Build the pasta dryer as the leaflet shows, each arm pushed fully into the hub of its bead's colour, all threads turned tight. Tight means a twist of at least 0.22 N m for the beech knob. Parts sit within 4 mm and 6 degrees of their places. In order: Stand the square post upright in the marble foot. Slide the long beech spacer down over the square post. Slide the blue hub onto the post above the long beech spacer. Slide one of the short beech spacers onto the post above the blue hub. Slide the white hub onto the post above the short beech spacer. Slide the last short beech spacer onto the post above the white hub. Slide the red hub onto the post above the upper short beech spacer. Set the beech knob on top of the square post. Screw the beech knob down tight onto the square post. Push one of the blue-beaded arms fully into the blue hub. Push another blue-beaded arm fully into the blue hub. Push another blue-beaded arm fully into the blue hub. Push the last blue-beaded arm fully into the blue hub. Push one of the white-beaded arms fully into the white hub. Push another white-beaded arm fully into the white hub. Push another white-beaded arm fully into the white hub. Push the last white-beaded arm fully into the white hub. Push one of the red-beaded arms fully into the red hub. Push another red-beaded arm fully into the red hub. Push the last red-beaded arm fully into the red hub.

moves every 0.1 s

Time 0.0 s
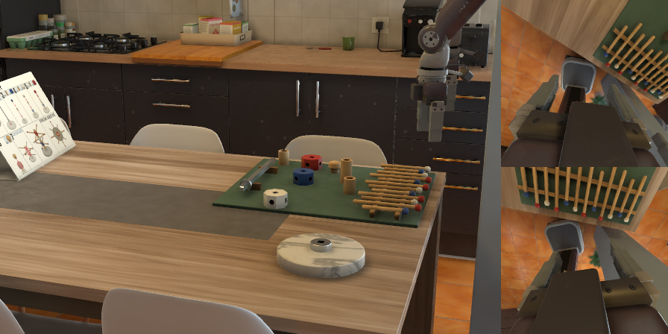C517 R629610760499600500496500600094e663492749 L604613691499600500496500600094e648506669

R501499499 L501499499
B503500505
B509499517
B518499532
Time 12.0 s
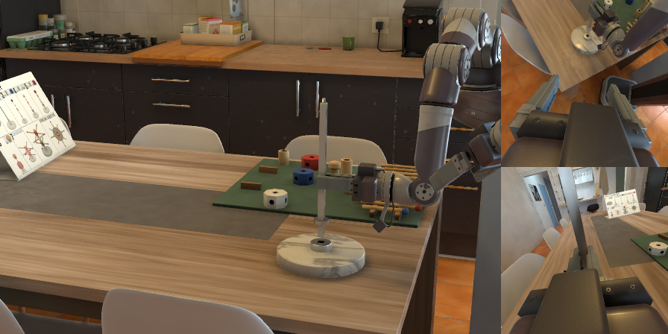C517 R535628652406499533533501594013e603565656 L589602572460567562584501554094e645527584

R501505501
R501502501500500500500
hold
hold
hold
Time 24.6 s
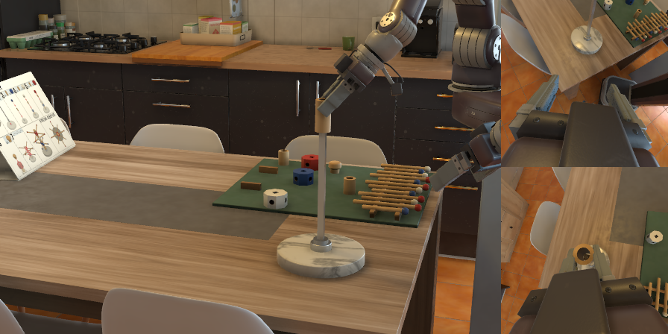C517 R535590651433574498498500600033e609500689 L589602572460567562584501554094e645527584

R501542501
R501545501500499500500
R501546501
R501547502
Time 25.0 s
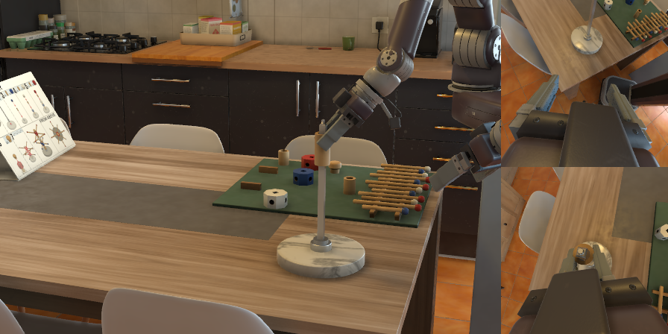C517 R535610651433574498498500600033e603511682 L589602572460567562584501554094e645527584

R501547501
R501546501
R501546501
R501546502
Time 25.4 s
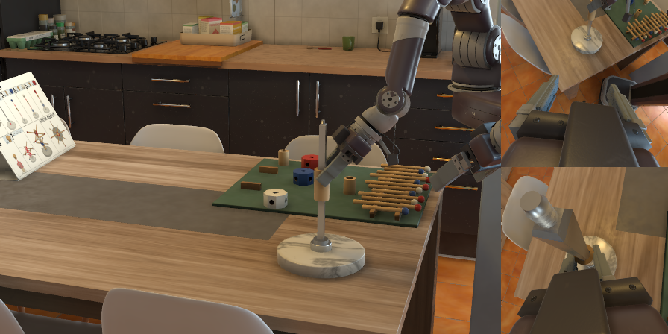C517 R535630651433574498498500600033e597526676 L589602572460567562584501554094e645527584

R501543502
R501538501
R501528501
R501520502
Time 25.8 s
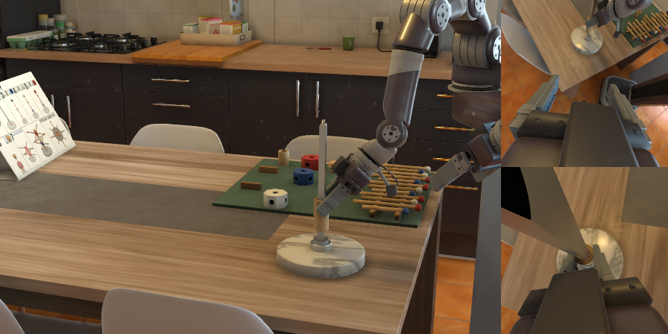C517 R535646651433574498498500600033e594540673 L589603572460567562584501554094e645527584

R501514501
R500510501
R500506501
hold
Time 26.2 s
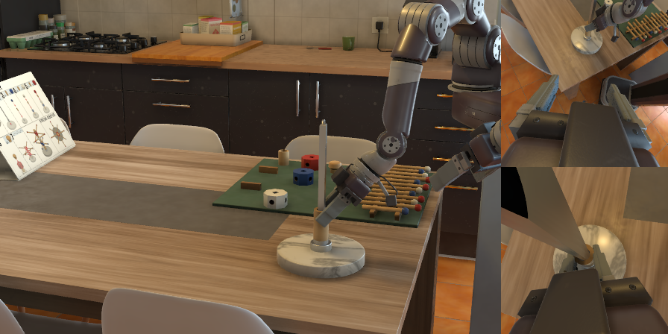C517 R535651651432574498497500600033e593544672 L589602572460567562584501554094e645527584

hold
hold
R501500502500500500519
hold
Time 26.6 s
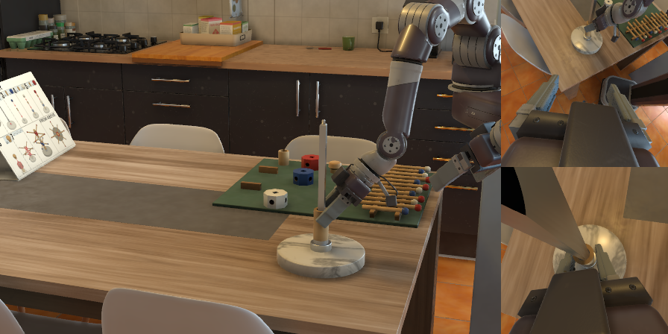C517 R536651651432574498497500600051e593544672 L589603572460567562584501553094e645527584

hold
R500499501
R507496501
R518492502e511492500
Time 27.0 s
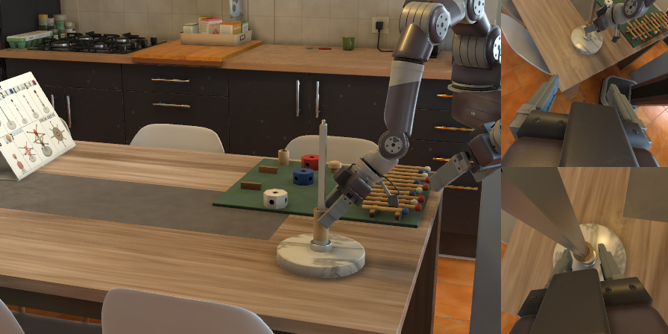C517 R537651651432574498497500600052e594544672 L589603572460567562584501553094e645527584

R528491511500503499500e517488501
R535494525501509498500
R531499542502516498500
R518505557503522497500
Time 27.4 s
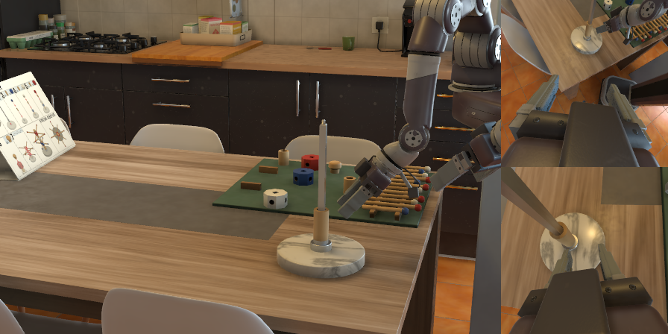C517 R550649663435575510513499599052e600539672 L589602572460567562585501553094e645527584

R505508566503525497525
R497507569502526498500
R493506569502526499500
R490505568502526500500
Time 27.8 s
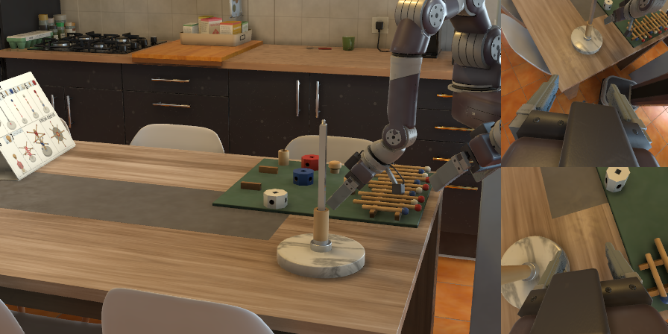C517 R549652692445577534548495588077e593540679 L589602572460567562584501553094e645527584

R489504567502526500500
R489503566502525500500
R489503566502524500500
R488502566502524501500
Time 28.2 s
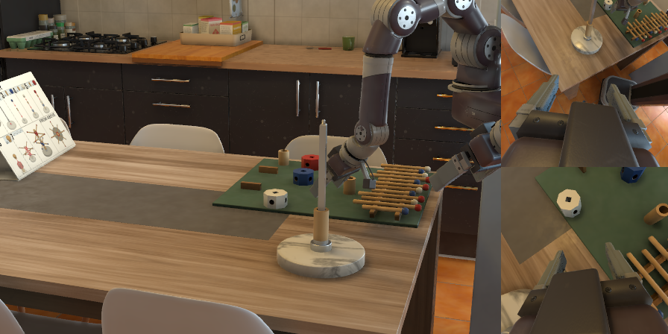C517 R544654719461576553576494565077e581542692 L589602572460567562584501554094e645527584

R489502566502525502500
R490502565501524502500
R490502564501523502500
R491502565501523502500
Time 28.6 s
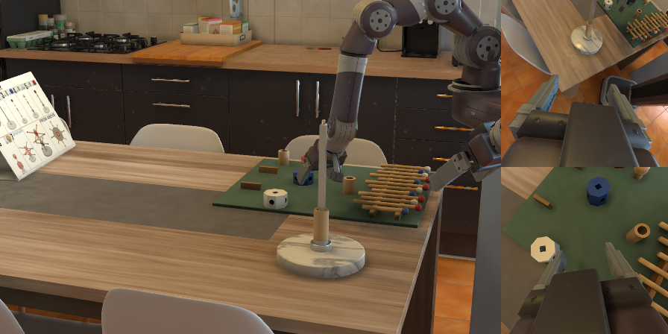C517 R540655746480574564593495536077e572545709 L589602572460567562584501554094e645527584

R492501565501523502500
R493501564500523503500
R494500560500521503500
R495500552500518503500
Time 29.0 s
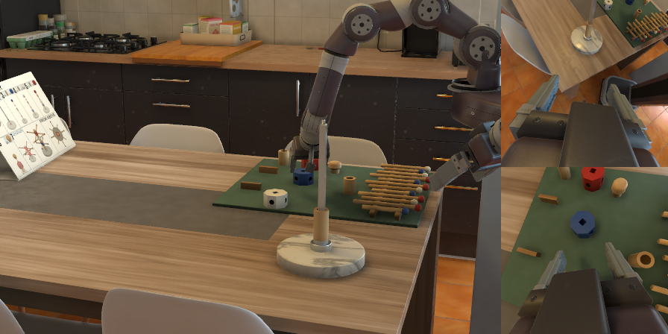C517 R538656772498574567600498505077e567549728 L589602572460567562584501554094e645527584

R497500541500514503500
R498499530501510502500
R499499518501506501500
R500499508
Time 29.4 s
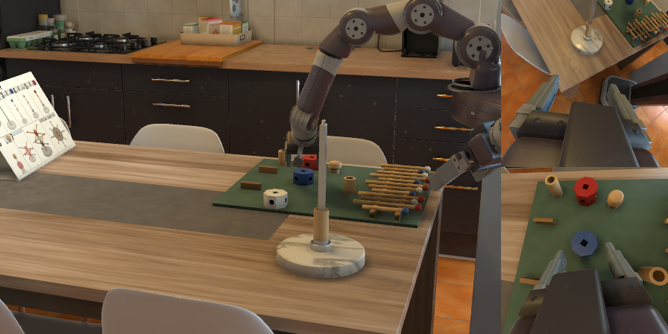C517 R537656782506574567600500492077e567553736 L589602572460567562584501554094e645527584

R501499502
hold
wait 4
R501499499
hold
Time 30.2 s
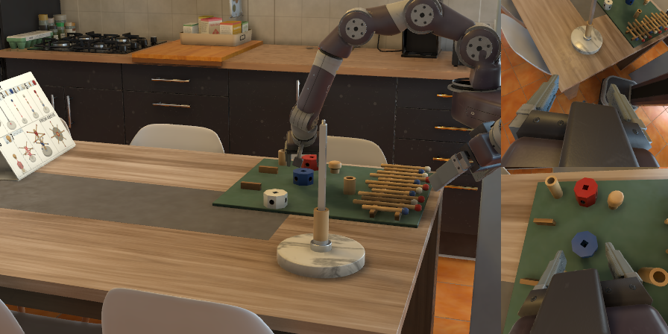C517 R537656783505574567600500492077e567553737 L589602572460567562584501553094e645527584

hold
hold
R502509507
R502518513
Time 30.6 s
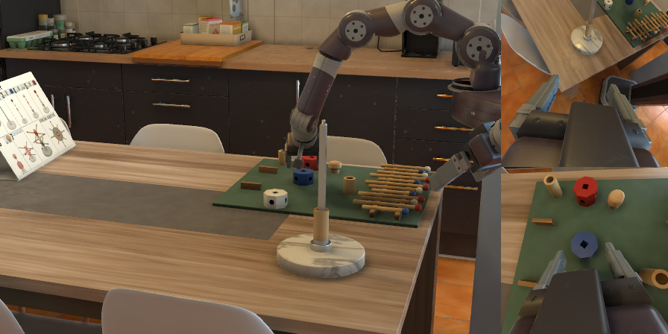C517 R537659784506574567600500491077e566554737 L589602572460567562584501553094e645527584

R502522515
R501520515
R501517513
R501513510500500501460
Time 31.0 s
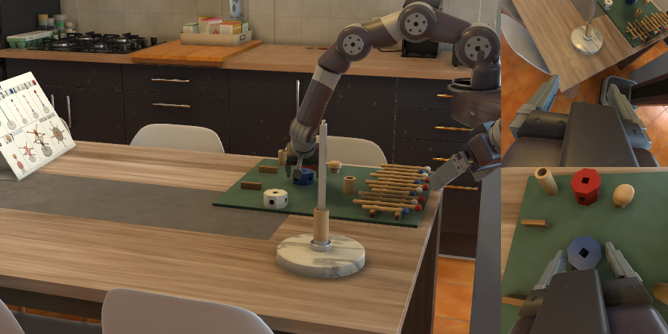C517 R537667790506574567600500491077e566563742 L589602572460567562584501554094e645527584

R502507505500500500460
R501502502500499500460
R502501500500499500490
R502499500500500500490
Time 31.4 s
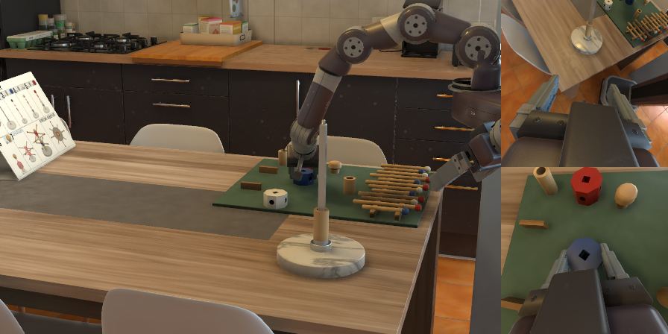C517 R537668791505574567600500492059e567565743 L589602572460567562584501554094e645527584

R502488499500500500490
R500474496500498500500
R497462482499492499500
R494457467499486497500
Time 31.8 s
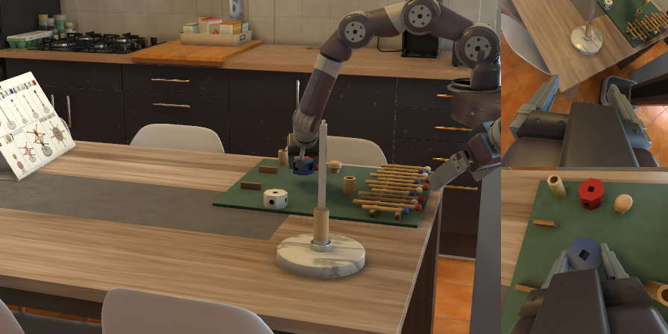C517 R536657786500574567600500500059e567555741 L589602572460567562584501553094e645527584

R493458456499482496500
R492460450499479496500
R492462447499477496500
R492462446499476497500
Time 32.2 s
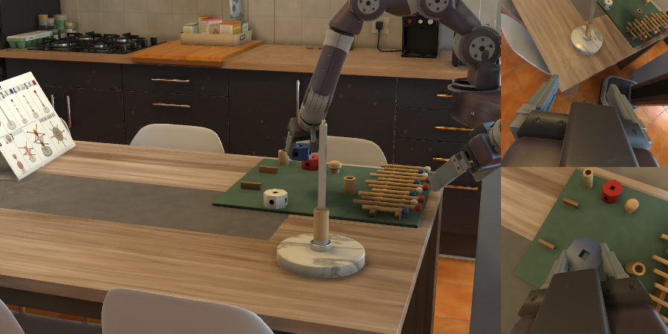C517 R532641765483575563595495532059e571536728 L589602572460567562585501553094e645527584

R494463446498476497500
R495463446498476497500e524464473
R495462446499476498500e526466476
R496462446499476498500e528467478
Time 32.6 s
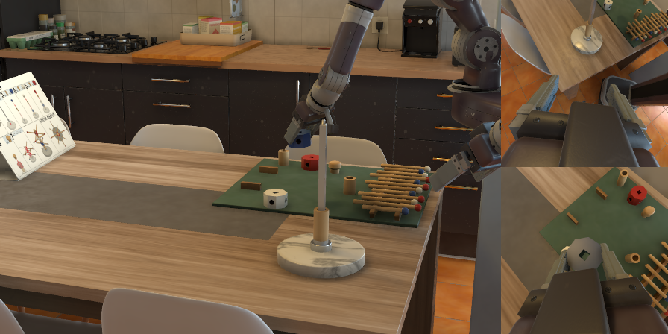C517 R529625742465577553578493562059e581521716 L589602572460567562585501553094e645527584

R497462445498475499500
R499463444498474499500
R499463444498475500500
R500463443498474500500
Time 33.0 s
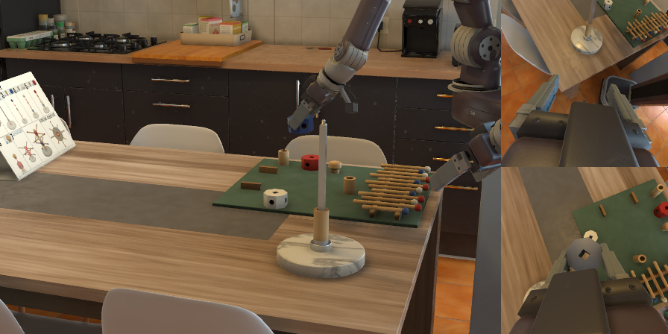C517 R528609718449578536550494586059e593507709 L589602572460567562585501553094e645527584

R501464444498474500500
R503464443499474501500
R504465442498474502500
R506466441498473502500
